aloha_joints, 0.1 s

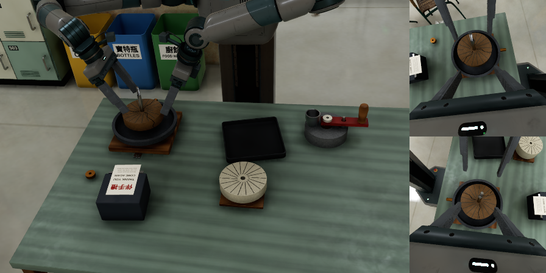R joints 94 69 -85 114 -66 78 -46, 513 -299 138, 0 46 -89, 100 1 0, 99. L joints 113 8 -109 104 -69 44 -2, 511 -169 139, 0 -45 -89, -100 -1 1, 99. Torso joints 598. Base. Camera 1606 221 961, -74 -19 -65, -18 98 -9
[1.977, 0.142, -1.899, 1.809, -1.201, 0.770, -0.035, 0.77, 1.636, 1.211, -1.489, 1.992, -1.152, 1.354, -0.810, 0.77, 0.598, 0.000, 0.000, 0.000]

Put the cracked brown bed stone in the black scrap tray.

[1.936, 0.070, -1.928, 1.761, -1.251, 0.725, -0.001, 0.78, 1.601, 1.252, -1.528, 1.957, -1.171, 1.333, -0.905, 0.77, 0.598, 0.000, 0.000, 0.000]
